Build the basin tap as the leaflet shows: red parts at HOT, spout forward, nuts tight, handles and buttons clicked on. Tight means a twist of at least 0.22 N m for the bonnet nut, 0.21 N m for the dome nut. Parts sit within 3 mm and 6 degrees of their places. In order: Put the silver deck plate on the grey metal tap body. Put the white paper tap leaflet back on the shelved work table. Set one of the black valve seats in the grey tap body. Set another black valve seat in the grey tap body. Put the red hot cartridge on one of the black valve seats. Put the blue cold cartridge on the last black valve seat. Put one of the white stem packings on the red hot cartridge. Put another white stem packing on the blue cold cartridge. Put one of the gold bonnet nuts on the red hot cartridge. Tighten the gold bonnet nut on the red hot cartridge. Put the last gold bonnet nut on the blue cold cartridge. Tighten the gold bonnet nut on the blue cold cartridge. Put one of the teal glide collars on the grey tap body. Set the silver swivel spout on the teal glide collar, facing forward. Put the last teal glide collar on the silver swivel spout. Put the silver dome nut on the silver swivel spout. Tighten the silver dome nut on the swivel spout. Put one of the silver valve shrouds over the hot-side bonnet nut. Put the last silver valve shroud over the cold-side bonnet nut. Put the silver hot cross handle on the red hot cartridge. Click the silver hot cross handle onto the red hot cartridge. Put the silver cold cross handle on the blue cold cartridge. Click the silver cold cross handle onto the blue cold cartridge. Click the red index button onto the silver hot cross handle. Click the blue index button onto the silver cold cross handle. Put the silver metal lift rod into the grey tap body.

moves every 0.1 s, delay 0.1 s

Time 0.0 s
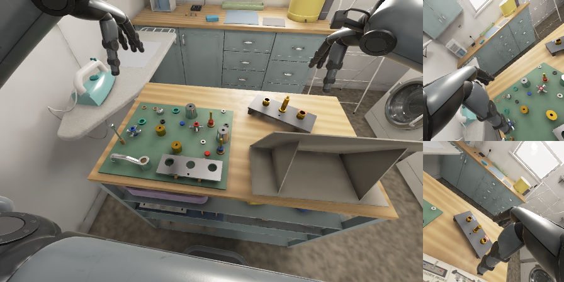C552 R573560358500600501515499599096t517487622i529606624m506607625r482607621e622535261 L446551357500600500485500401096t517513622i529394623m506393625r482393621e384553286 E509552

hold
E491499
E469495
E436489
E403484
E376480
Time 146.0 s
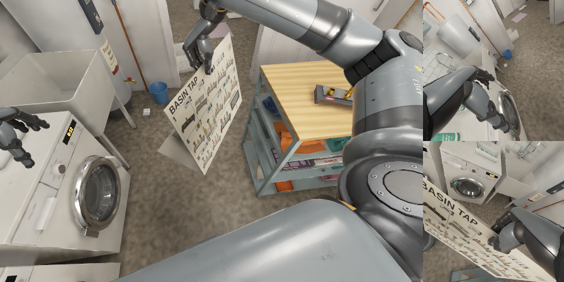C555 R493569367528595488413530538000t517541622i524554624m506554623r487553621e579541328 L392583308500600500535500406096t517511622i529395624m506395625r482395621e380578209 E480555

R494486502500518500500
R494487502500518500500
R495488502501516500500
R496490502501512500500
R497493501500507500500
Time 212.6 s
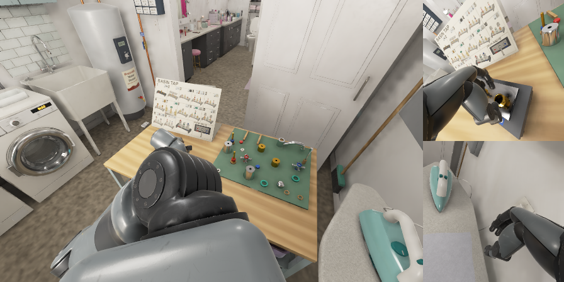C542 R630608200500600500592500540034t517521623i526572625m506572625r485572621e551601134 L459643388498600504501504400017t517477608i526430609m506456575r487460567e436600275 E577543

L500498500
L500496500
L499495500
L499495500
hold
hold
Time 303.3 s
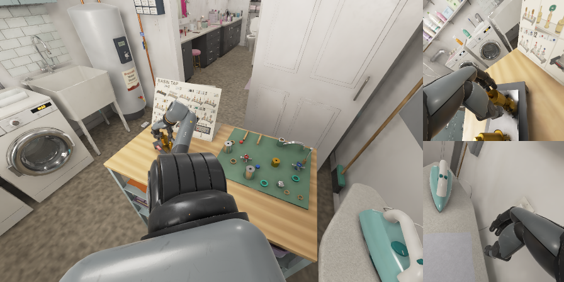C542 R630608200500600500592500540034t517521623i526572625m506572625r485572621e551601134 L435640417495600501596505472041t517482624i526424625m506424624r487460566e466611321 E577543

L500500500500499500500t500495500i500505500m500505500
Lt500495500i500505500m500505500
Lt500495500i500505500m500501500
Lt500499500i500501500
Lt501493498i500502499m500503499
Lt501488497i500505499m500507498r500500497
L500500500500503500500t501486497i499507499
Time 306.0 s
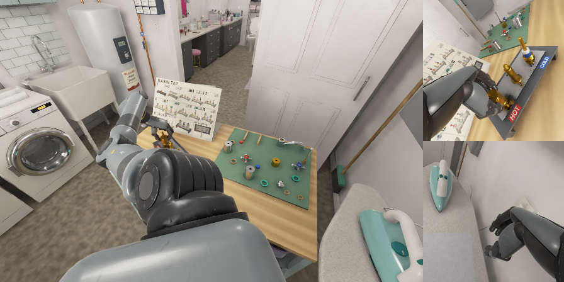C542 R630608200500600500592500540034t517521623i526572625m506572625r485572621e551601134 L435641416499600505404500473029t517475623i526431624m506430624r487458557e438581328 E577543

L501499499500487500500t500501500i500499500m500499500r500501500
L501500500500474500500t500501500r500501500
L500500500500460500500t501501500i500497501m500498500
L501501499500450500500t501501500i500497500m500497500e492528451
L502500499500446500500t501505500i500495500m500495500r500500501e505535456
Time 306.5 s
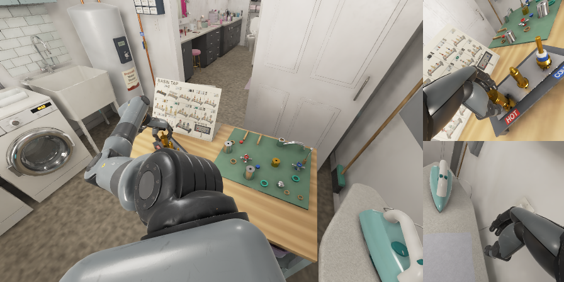C542 R630608200500600500592500540034t517521623i526572625m506572625r485572621e551601134 L435641416497600504420500440033t516478624i526429625m506428624r487458557e433587316 E577543

L503500501501446500500i500495500m500495500r500501505
L503500502501445500500i500497500e524535480
L502501502501444500500m500499500r500501506
L501501502501443501500m500501500r500500505
L500501502500444502500r500500504
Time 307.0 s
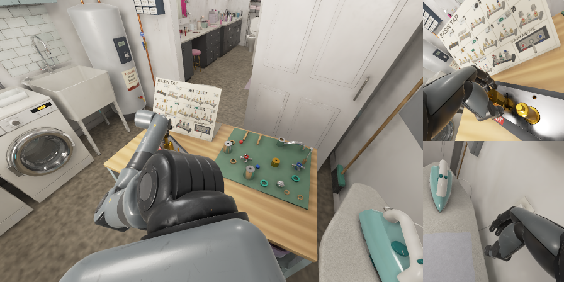C542 R630608201500600500592500540034t517521623i526572625m506572625r485572621e551601134 L436640416496600504509504401043t517483624i526424625m506422624r487459562e442605302 E577543

L500500502499443501500r500500503
L499500502499444501500
L499500501499452502500
L500500501499464502500
L500500500499479501500
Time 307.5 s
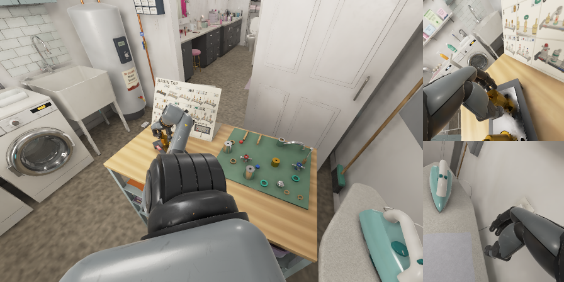C542 R630608200500600500592500540034t517521623i526572625m506572625r485572621e550601134 L435640417495600502589505454043t517483624i526424625m506424624r487460567e463612316 E577543

hold
hold
hold
L500500500500499500500t500498500i500502500m500502500
Lt500495500i500505500m500505500
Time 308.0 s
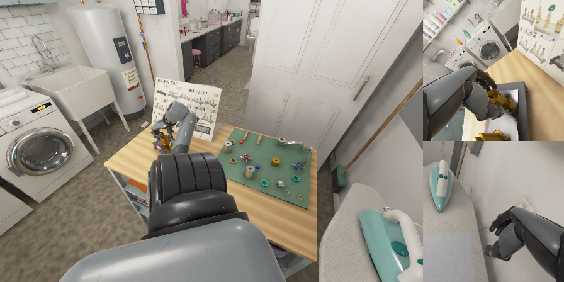C542 R630608201500600500592500540034t517521623i526572625m506572625r485572621e551601134 L435640417495600501596505471043t517483624i526424625m506424624r487460567e467611321 E577543

hold
Lt500495500i500505500m500505500
L500500499500499500500t500496500i500505500m500505500
Lt500496500i500505500m500501500
L500500500t500498500i500501500m500501500
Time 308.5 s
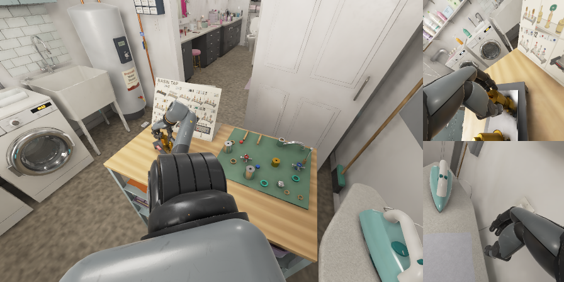C542 R630608200500600500592500540034t517521623i526572625m506572625r485572621e551601134 L435640417495600501596505473032t517478624i526430625m506429625r487460567e467611321 E577543

Lt500492498i500503499m500504498r500500498
L500500500500501500500t501487497i500506499m500507498r500500497
L500500500500503500500t501490498i500505499m500505498
L500500499500514500500t501490498i500506499m500507499r500500497
L500500499500527500500r500500497
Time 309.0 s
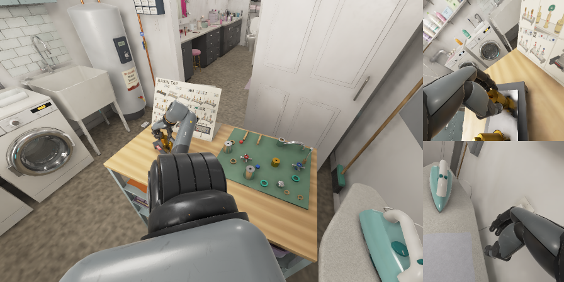C542 R630608200500600500592500540034t517521623i526572625m506572625r485572621e551601134 L435640417495600501595505469029t517476623i526430625m506430624r487460564e466611320 E577543

L500500499500541500500
L500500499500551500500t500488498i499507499m500507498r500500497e464496464
L499500498500556500500t500486497i499507498
L499500498500556500500t500484496i499508498m500508497r500500497
L499500498500556499500r500499497
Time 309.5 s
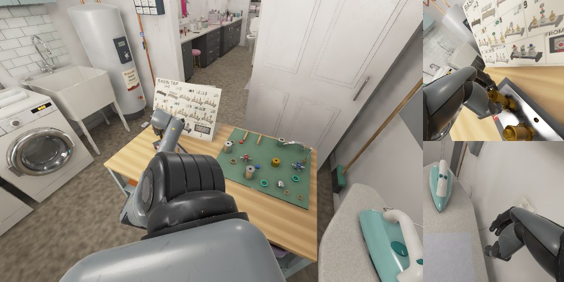C542 R630608200500600500592500540034t517521623i526572625m506572625r485572621e551601134 L436640417493600503538505407029t517476624i526431625m506430625r487459560e451610305 E577543

L499500498500556499500
L499500498500555499500t501485496
L498500499500554499500r500499499
L498501499499555499500
L499500499499555499500
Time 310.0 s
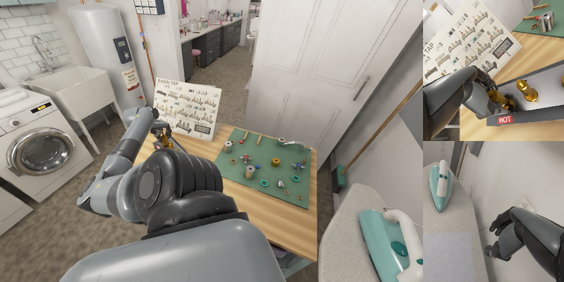C542 R630608201500600500592500540034t517521623i526572625m506572625r485572621e551601134 L436641416495600505440502420029t517476623i526431625m506430625r487458557e433593306 E577543

L499500500500547499500
L499500500500536499500
L500499500499520500500
L500500500499508500500
Lt501490498i500505499m500506498r500499500
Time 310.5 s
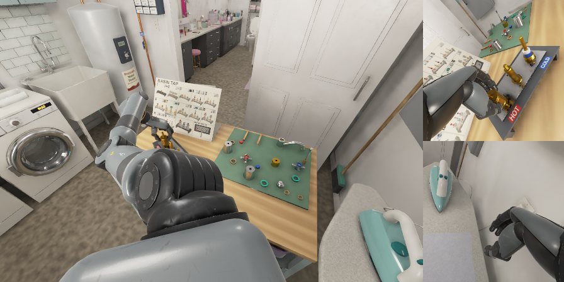C542 R630608200500600500592500540034t517521623i526572625m506572625r485572621e550601134 L435642416498600505404500472029t517476623i526431625m506430624r486458556e438582327 E577543

hold
Lt501492499i500504499m500504499
L500500500500499500500t500497500i500502500m500502500
L500500500500498500500t500500499i500499500m500499500r500501500
L500500499500488500500t500501500
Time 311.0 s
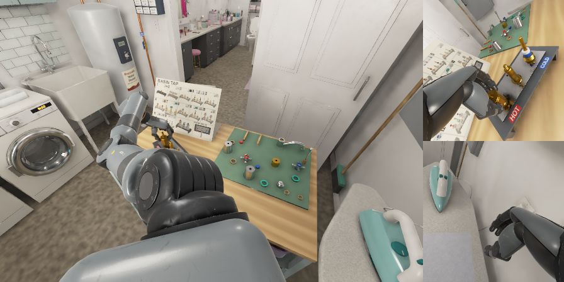C542 R630608200500600500592500540034t517521623i526572625m506572625r485572621e550601134 L435642416499600505404500472030t517477624i526431625m506430625r486457556e438582328 E577543

L500500500500476500500t500501500i500498500m500498500
L500500500500462500500t500502500i500497500m500498500
L500500499500452501500t500504500i501494500m500495500r500500501e488523452
L501500499501448500500t500504500i501494500r500501505
L503500501501449500500e504525466
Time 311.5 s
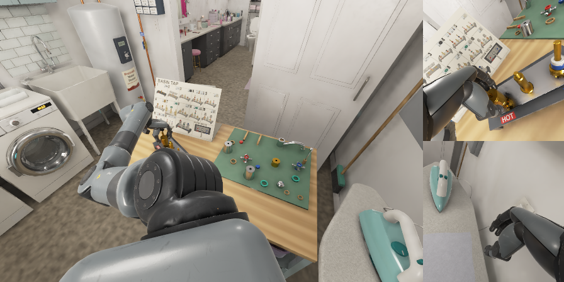C542 R630608200500600500592500540034t517521623i526572625m506572625r485572621e551601134 L435641416496600504439501421039t517481623i526426625m506425625r487458557e433589311 E577543

L503500502501448500500i500499500r500501505
L503500503501446500500r500501505e529536489
L502500503501444500500r500501505
L501501502500443501500
L500500501500443501500r500500502
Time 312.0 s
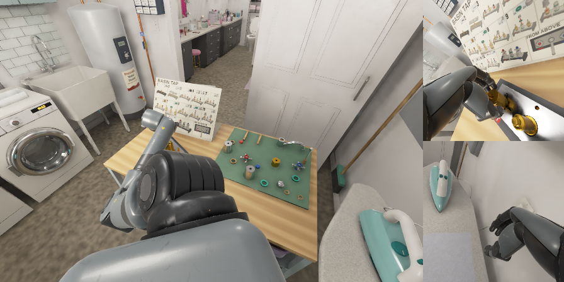C542 R630607200500600500592500540034t517521623i526572625m506572625r485572621e551601134 L436640417496600503533505406043t517483624i526423625m506424625r487460565e443605302 E577543

L500500502500443501500
L500500502499449502500
L500500501499459502500
L499500500499474501500
hold
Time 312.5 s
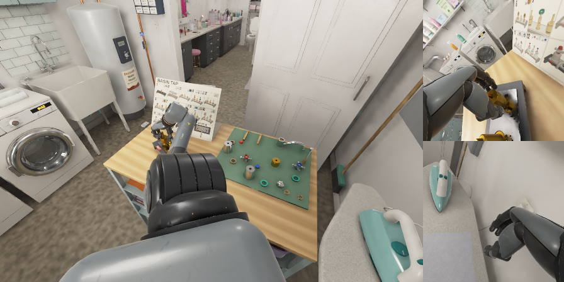C542 R630608200500600500592500540034t517521623i526572625m506572625r485572621e550601134 L435640417495600502594505467043t517483624i526424625m506424625r487460566e462611317 E577543

hold
hold
Lt500499500i500501500m500501500
L501500500500499500500t500495500i500505500m500505500
hold
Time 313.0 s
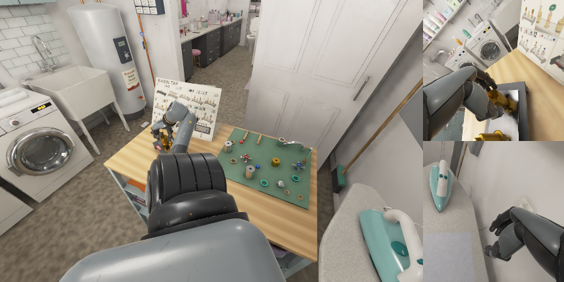C542 R630608200500600500592500540034t517521623i526572625m506572625r485572621e551601134 L435640417495600501596505471042t517483624i526424625m506424625r487460566e464611320 E577543

L500500500t500495500i499505500m500505500
Lt500496500i499505500m500505500
L500500500500499500500t500496500i500505500m500505500
L500500500t500500499i500501500m500501500
Lt500494499i500503499m500503499r500500499
